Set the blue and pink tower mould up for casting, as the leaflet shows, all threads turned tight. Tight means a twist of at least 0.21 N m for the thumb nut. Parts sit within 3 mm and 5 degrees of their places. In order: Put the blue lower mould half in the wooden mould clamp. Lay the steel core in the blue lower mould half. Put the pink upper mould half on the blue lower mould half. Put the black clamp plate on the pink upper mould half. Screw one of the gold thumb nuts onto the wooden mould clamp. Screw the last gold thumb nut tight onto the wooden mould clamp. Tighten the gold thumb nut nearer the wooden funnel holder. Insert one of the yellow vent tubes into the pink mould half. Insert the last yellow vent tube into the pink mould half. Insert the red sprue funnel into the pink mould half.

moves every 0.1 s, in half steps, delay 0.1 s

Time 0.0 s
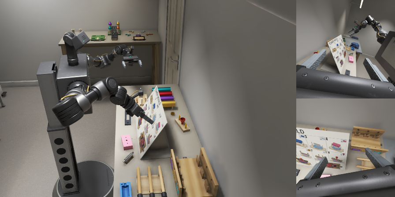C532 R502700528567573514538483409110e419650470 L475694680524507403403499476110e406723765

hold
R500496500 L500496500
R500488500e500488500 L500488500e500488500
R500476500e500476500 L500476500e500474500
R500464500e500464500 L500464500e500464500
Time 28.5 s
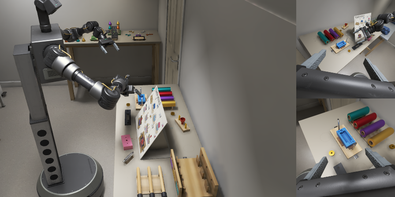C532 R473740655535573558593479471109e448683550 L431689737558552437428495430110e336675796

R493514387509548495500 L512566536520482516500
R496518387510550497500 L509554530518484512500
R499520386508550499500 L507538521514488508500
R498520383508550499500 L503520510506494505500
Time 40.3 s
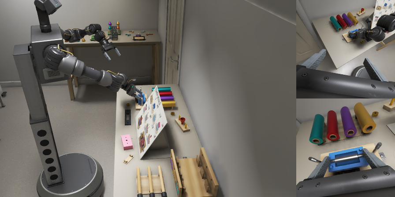C532 R491761683576564507509500400095e448691613 L434705746558569457441500419110e340676795

hold
hold
R502502501
hold
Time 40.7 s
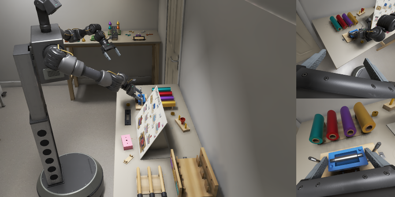C532 R490761683576565507509500400106e448691612 L434705746558569457441500419110e340676795

hold
R498500499 L501498498
R487488497 L501486498
R473474496 L500472500
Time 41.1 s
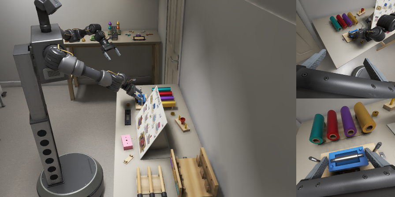C532 R490761683576565507509500400106e448691612 L434705746558569457441500419110e340676795

R462456490 L500456500e508470509
R461442482500498500500 L498448499501500498500e508460512
R476428466500496500500 L498454499502500497500e501466511
R491418454500492500500 L498468499502500494500
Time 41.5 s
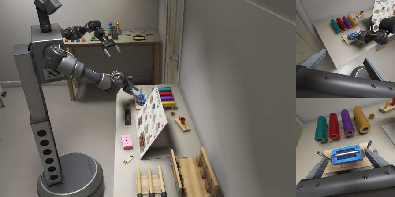C532 R483753681576565507510500400106e446696607 L434697746558569457441500419110e342670797

R498412448500492500500 L501482498
R501410447500492500500
R502410446499494502500
R501410444499494502500e403580507
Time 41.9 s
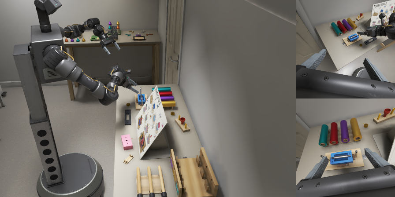C532 R482735671574566512516500401106e437709595 L434693745560568458441503419110e341668798

R498412445500494500500e405564529
R500410446500492500500
R501410444499492502500
R501412444497494500500
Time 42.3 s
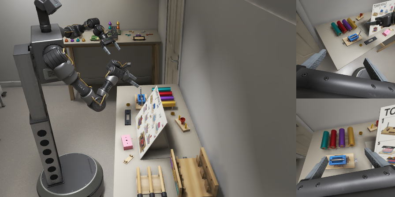C532 R482716659572567516521501402106e416724603 L434693746560568458441503419110e341668798

R498416448498494499500
R498424455500494500500e494484552
R499440463500496500500e516486518
R500458474500496500500e521490499 L501500498
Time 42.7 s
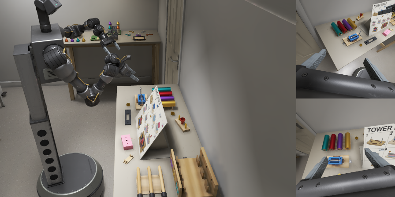C532 R481699648571568520526500404106e407723620 L434693746560568458441503419110e341668798

R501478486e515494494
hold
hold
hold
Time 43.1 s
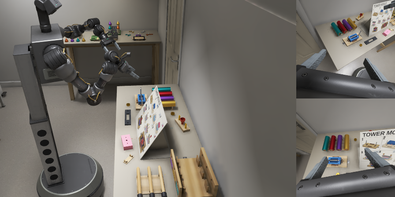C532 R482693645570568521528500404106e409722619 L434693746560568458441503419110e341668798

hold
R500500500
B503500505
B513500517
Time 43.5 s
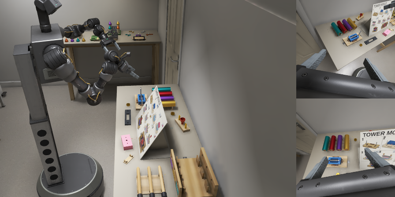C532 R481693645570568521528500404106e410722619 L434693746560568458441503419110e341668798

L500500503 B526501535
R507504508 B538502551
R510506513 L507506511 B546503561
B550503565
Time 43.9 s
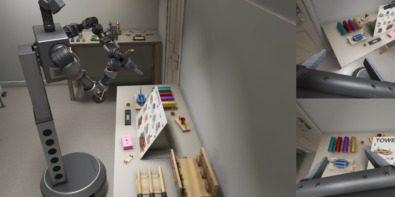C532 R488692662568567528537500407106e420722630 L432692758564568464449503414110e335668802

B548503562
B541502554
L494496495 B532501542
L495496493 B519501526
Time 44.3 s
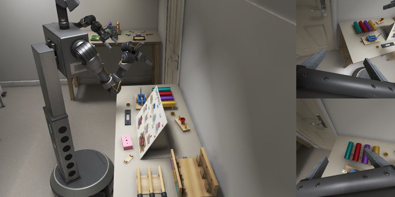C532 R501694697563568538552500414106e439722656 L429693782569568475463502407110e324668809

R496496492
R497496490 L501496493 B500500496
B500500486
B500500478
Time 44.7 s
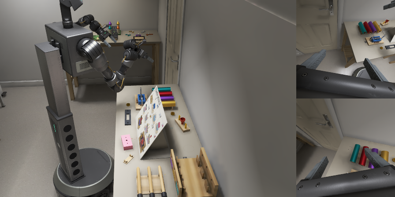C532 R503693710560568542557500418106e442722662 L426693790570568479469502405110e322668810

R504504501 L506502499 B500500471
R506504502 B500500464
B501500457
L500498497 B501500450
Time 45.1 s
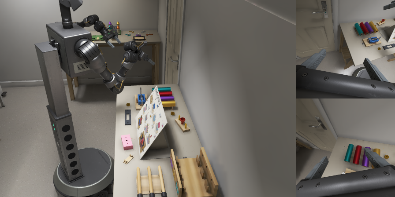C532 R506693698564568537550500413106e442722655 L437693784568568473461503408110e334668813

R499498494 B500500443
L502500497 B500500438
B500500433
B501500428
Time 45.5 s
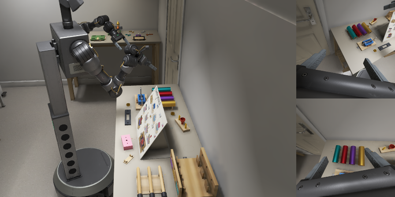C532 R511693673569568526535500406106e441722642 L456693770563568463447503415110e360668815

B501500424
R500500497 B501500421
B500500419
B501500416
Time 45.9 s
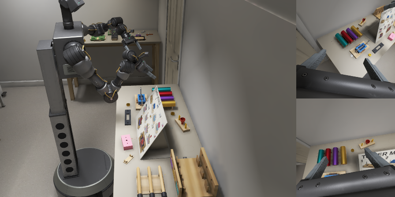C532 R511693640573568510514500401106e436722625 L479693746553568450430503429110e395668812

B501500416
B501500414
L501500498 B500500414
R498500499 B501500415
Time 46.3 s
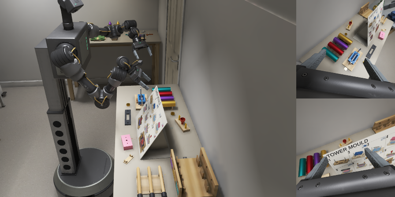C532 R502693603573568492489500401106e425722608 L498693714539568438414503449110e433668799

B501500417
B501500420
B500500424
B500500428
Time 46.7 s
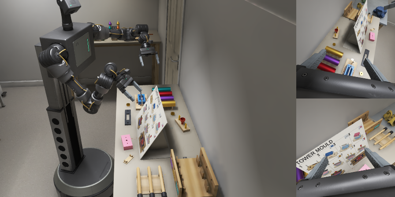C532 R484693570569568474464500407106e411722594 L508693679523568430404503472110e465668777

B501500431
B501500435
R500500500 L499500502 B500500442
B500500449
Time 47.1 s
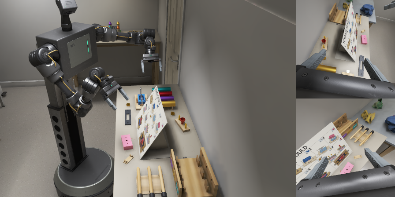C532 R463693547562568460446500416106e397722585 L509693649508568427400503492110e488668753

R500498503 B501500455
B501500461
L502500501 B500500469
L502500501 B500500477
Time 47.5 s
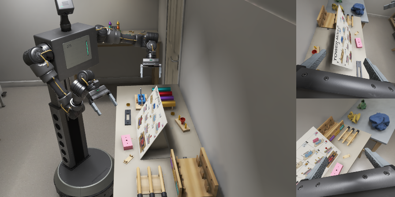C532 R447693535556568452435500424106e387722581 L506693629498568427400503506110e499668735

B500500484
R502498504 L499498504 B500500492
hold
R500500503
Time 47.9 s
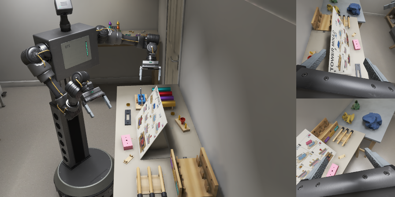C532 R441693530553568449431500428106e383722580 L504693622494568427401503511110e503668728

hold
hold
hold
L490514490500498500462
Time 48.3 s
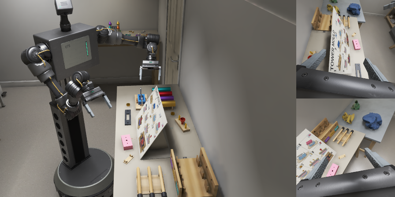C532 R441693531553568449431500428106e383722580 L504693622494568427401503511110e503668728

L480532477500494500500
L469552462502492501500
L461566453502490501500
L456574447502488501500
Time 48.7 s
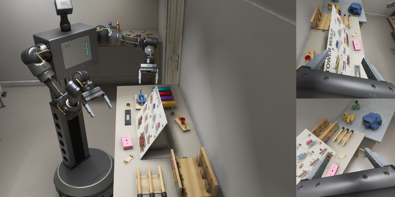C532 R441693531553568449431500428106e383722580 L501699618496568427400502507090e503673725

L454576445502486501500
L453576447500488500500
L453576447500488500500
L453578447502486501500
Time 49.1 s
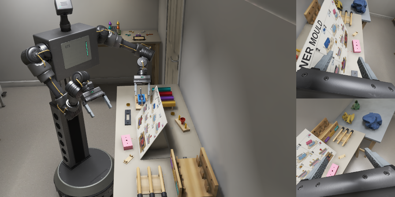C532 R441693531553568449431500428106e383722580 L491715606502569427400501499072e499686714

L454578445502486501500
L454578445502488501500
L453576447500488500500
L453576447500488500500
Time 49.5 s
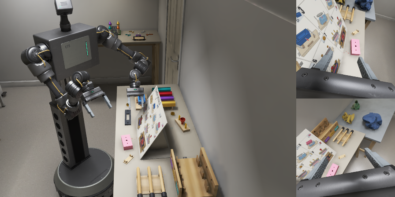C532 R441693531553568449431500428106e383722580 L481732594508570429401500489072e491701703

L454576448501488498500
L454574448500488500500
L459568452500488500500
L470550463500490500500
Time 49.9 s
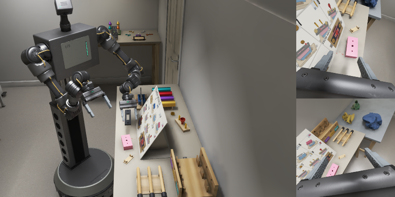C532 R441693531553568449431500428106e383722580 L473746584513570430402500481072e478714694

L482534475500494500500
L492516488
hold
hold
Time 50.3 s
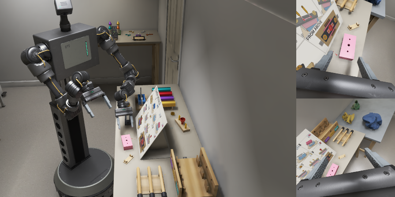C532 R441693531553568449431500428106e383722580 L466756577517571432403500476072e471719690

hold
L498510483
L495522465500502500500
L498532458
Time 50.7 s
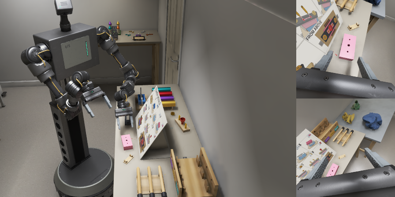C532 R441693531553568449431500428106e383722580 L466757576517571431403500476072e471719689

L502534458
L507536462
L507536465
L507532469
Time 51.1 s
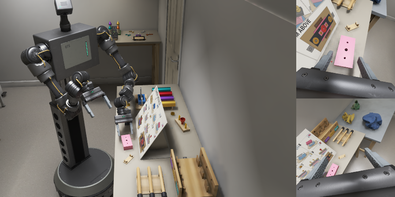C532 R441693531553568449431500428106e383722580 L467764567516571431403500477072e469719681

L506526474
L505514484
hold
hold
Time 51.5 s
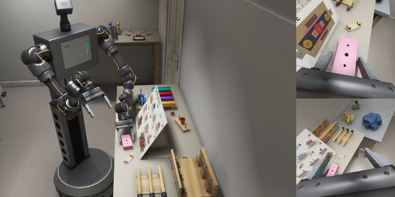C532 R441693531553568449431500428106e383722580 L468770562516571431403500476072e467718675

L499500502500500500460
L499500502500500500460
L499500502500500500460
L500500500500500500460
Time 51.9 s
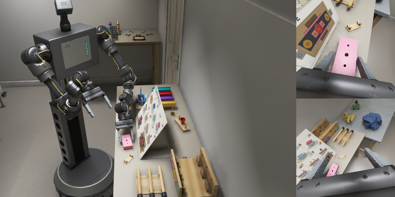C532 R441693531553568449431500428106e383722580 L468770562516571431403500476060e467718675

L500500500500500500490
L500500500500500500490
L500500500500500500490
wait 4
L500480503
L500462513
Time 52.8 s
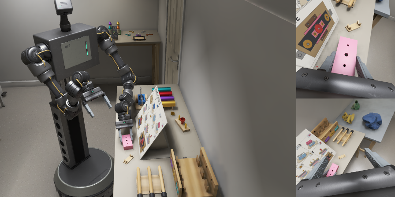C532 R441693531553568449431500428106e383722580 L468770562516571431403500477055e467718676

L501458544500502500500
L499468578500504500500e517504578
L498476601500504500500e517504598
L499480607500504500500
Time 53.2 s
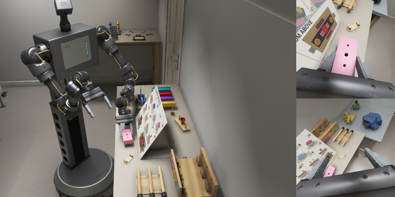C532 R441693530553568450431500428106e383722580 L468763571516571431403500478055e471718684

L501484608500504500500
L500484605500504500500
L499484607500504500500
L498484608499504502500
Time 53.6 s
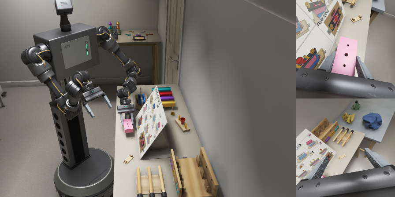C532 R441693531553568449431500428106e383722580 L468759591514571431402500480055e475716706

L498484608499504502500
L499484607500506500500
L500484605
L499484604500504500500
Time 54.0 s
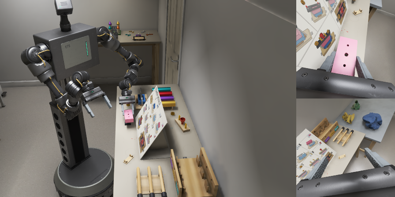C532 R441693531553568449431500428106e383722580 L468755616511571430401500484055e477708729

L498484606500504500500
L499484607500504500500
L499484607498504499500
L499484604497504500500
